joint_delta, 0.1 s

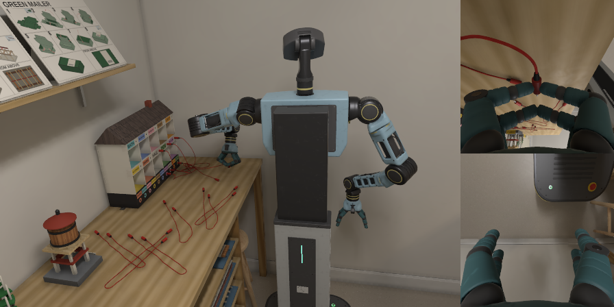R joints -6 33 -45 91 20 -64 -48, 265 -199 658, 0 0 -100, 0 100 0, 112, tips 19 -66 131, 19 66 131, -19 66 131, -19 -66 131. L joints 27 71 -46 96 76 -99 101, 328 429 901, -42 6 -91, -15 -99 1, 6, tips 19 10 109, 19 -12 109, -19 -6 108, -19 6 108. Torso joints 792. Base. Camera -1376 -122 1681, 89 28 -36, 27 -96 -8

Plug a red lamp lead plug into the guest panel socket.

Rr500500500 L534465481494438472405494t500498499i500504497m500503498r500497498 B500500500
